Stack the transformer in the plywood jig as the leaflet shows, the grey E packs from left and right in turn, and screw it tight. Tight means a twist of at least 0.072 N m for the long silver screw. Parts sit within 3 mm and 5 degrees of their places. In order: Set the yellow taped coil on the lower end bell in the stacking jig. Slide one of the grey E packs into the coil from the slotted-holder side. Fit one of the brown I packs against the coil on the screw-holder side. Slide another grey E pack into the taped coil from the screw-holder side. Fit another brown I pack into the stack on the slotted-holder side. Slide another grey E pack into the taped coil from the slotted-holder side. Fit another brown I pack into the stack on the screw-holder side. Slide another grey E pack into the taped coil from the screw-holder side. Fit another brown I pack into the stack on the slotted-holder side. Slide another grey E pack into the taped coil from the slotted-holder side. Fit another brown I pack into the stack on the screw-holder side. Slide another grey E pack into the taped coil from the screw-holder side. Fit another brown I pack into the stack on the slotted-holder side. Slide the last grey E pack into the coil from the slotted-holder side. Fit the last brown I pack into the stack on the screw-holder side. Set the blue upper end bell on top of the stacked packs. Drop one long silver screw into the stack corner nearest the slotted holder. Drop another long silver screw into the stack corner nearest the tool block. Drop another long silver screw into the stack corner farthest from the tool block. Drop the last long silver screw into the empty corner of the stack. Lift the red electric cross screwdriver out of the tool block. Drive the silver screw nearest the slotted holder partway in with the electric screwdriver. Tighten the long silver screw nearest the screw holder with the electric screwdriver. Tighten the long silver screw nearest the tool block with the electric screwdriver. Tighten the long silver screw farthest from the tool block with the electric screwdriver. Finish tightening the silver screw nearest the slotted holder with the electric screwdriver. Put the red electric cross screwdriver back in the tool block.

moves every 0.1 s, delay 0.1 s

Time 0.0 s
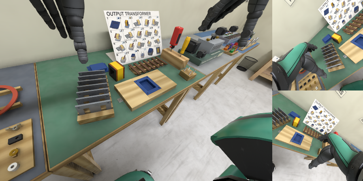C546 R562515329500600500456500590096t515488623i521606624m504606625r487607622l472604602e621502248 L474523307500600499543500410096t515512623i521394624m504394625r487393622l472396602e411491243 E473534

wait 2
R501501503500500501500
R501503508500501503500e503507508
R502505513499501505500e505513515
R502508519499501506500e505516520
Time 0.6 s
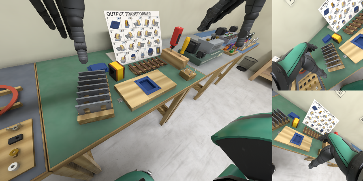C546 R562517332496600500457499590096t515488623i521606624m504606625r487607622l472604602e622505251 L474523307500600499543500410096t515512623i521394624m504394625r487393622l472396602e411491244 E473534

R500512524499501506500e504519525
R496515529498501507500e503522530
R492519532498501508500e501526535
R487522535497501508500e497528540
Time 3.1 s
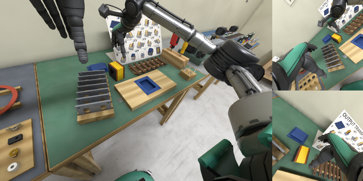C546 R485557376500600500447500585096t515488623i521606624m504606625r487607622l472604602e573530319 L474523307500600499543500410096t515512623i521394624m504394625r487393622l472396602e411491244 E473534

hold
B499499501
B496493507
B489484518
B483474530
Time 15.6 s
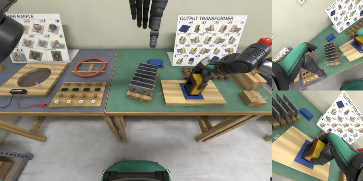C550 R575587339500600501499499600067t516504624i521586625m504586625r487586622l472583609e626545246 L511525322499600499499499400096t515512623i521394624m504394625r487393622l472396602e434514299 E500542

hold
R499497499
R499498499500500499500
R498498499500500497500
R498499499500499496500
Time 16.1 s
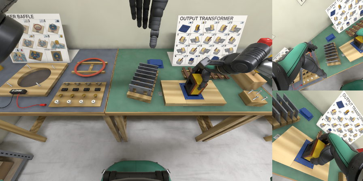C550 R574587339502600501499499600067t516504624i521586625m504586625r487586622l472583609e626546246 L511525322499600499499499400096t515512623i521394624m504394625r487393622l472396602e434514299 E500542

R497500499501499495500
R498501499501500495500
R498501499500500497500
R498501499500499498500
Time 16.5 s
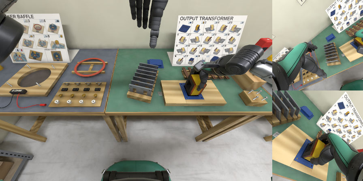C550 R574588339508600502498498600067t516504624i521586625m504586625r487586622l472583609e625548248 L511525322499600499499499400096t515512623i521394624m504394625r487393622l472396602e434514299 E500542

R499501499
R499500499500500500500
R499499499
hold
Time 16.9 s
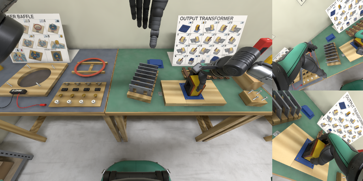C550 R573589339509600502497498600067t516504624i521586625m504586625r487586622l472583609e625548248 L511525322499600499499499400096t515512623i521394624m504394625r487393622l472396602e434514299 E500542

R498498499
R498499500
R499500500500500501500
R501500499500500503500
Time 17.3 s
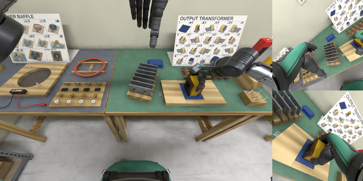C550 R573590339508600502497499600067t516504624i521586625m504586625r487586622l472583609e625549248 L511525322499600499499499400096t515512623i521394624m504394625r487393622l472396602e434514299 E500542

R502500499500500503500
R503502499500500504500t500531497m501490499r499496500l500499500
R503502500500500504500
R503502500500500503500
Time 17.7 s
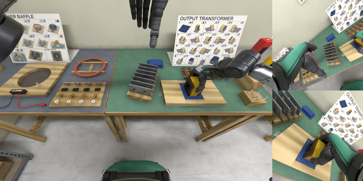C550 R574592338503600501497499600067t516504624i521586625m504586626r487587622l472582609e626547246 L511525322499600499499499400096t515512623i521394624m504394625r487393622l472396602e434514299 E500542

R502502499500500502500
R500503499
R500502500
hold
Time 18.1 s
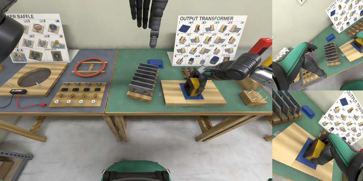C550 R574594339501600501497499600067t516504625i521586625m504586626r487587622l472582609e626546245 L511525322499600499499499400096t515512623i521394624m504394625r487393622l472396602e434514299 E500542

R500499499
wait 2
R500501499t499528497i499484499m501491499r501496500l500499500
Rt499513500i500493500m500496500r500498500
R500501499500500501500t500499500i500501500m500501500r500501500l500501500
Rl500502500
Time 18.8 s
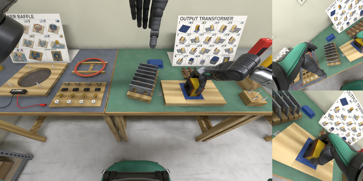C550 R575594339500600502497498600069t515503624i521587625m504587626r487587622l472581609e626546245 L511525322500600499499499400096t515512623i521394624m504394625r487393622l472396602e434514299 E500542

R500501500500500500500t500499500i500502500m500502500r500502500l500503500
Rt500498500i500502500m500502500r500502500l500503500
Rt500497500i500504500m500504500r500504500l500504500
Rt500491500i500510500m500510500r500510500l501510498
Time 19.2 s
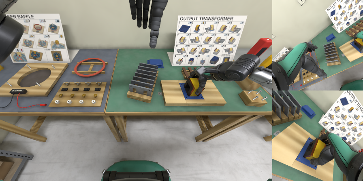C550 R574594339500600502497498600075t516500624i521590625m504590626r487590622l472586609e626546245 L511525322500600499499499400096t515512623i521394624m504394625r487393622l472396602e434514299 E500542

Rt500493500r500510500l501511497
Rt500496500r501507500l501508497
Rl500506497
Rl499504498
hold
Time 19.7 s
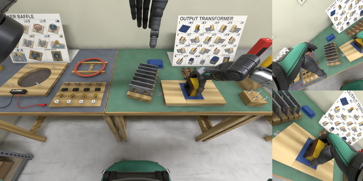C550 R574594339500600502497498600090t515494624i521599625m504599626r488600622l473597606e626546245 L511525322500600499499499400096t515512623i521394624m504394625r487393622l472396602e434514299 E500542

R500498499
hold
R500493500
R499486500
R499479499
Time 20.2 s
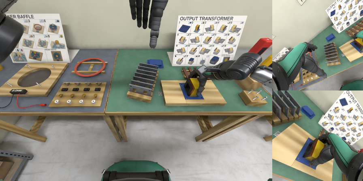C550 R574591339500600502497498600090t515494625i521599625m504599626r488600622l473597606e626546245 L511525322500600499499499400096t515512623i521394624m504394625r487393622l472396602e434514299 E500542

R500473499
R501475499
R500480500
R500489500
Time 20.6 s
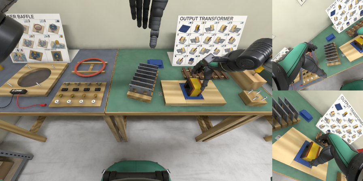C550 R574582338500600502497498600090t515494625i521599625m504599626r488600622l473597606e627544246 L511525322500600499499499400096t515512623i521394624m504394625r487393622l472396602e434514299 E500542

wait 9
R500500500
hold
hold
hold
Lm500503500
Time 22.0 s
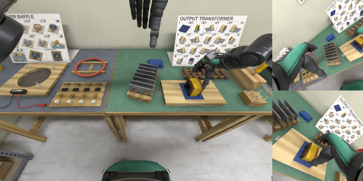C550 R575581339500600502497498600090t515494625i521599625m504599626r488600622l473597606e627544246 L511525322500600499499499400096t515512623i521394624m504394625r487393622l472396602e434514299 E500542

Li498500500m500520498r500513502l500503502
Li496500500m500547483r500540494l502524507
Li495500500m502555459r502561468l506556494
Lm502539454r503550450l507561465
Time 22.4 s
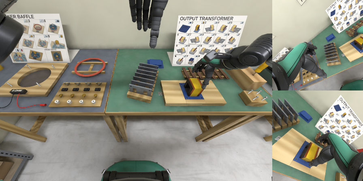C550 R575581339500600502497498600090t515494625i521599625m504599626r488600622l473597606e627544246 L511525322500600499499499400079t515512623i517394624m504441607r487436613l474425609e434514299 E500542

Li498500500m502515468r502524457l504537454
Lr501505479l501509465
Lm500500496l500500488
Lt500499500i500501500r500500494l501499495
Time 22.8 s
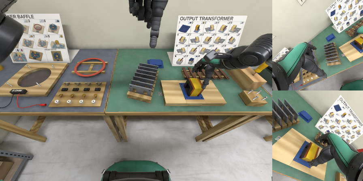C550 R575581339500600502497498600090t515494625i521599625m504599626r488600622l473597606e627544246 L511525322500600499499499400072t515512623i515395624m506456575r490460571l478462562e434514299 E500542

L500501500501501501500t500494502i500507502r500499495
L501503499502502502500t500489501i500511501e498497499
L502506499504505503500t500485501i500515501e495492497
L503509499505508504500i500512500e491491496
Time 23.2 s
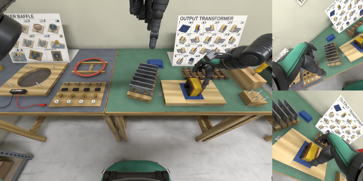C550 R575581338500600502497498600090t515494625i521599625m504599626r488600622l473597606e627544246 L512526322497600503495503400054t515501625i516407626m506456574r490460566l479461560e433512298 E500542

L503513499507511506500t500490500i500512500e492495497
L504516498509513507500t500488500i500512500e492499498
L504517498509515507500t500488500i500511500
L503516498509515507500t500490500i500505500
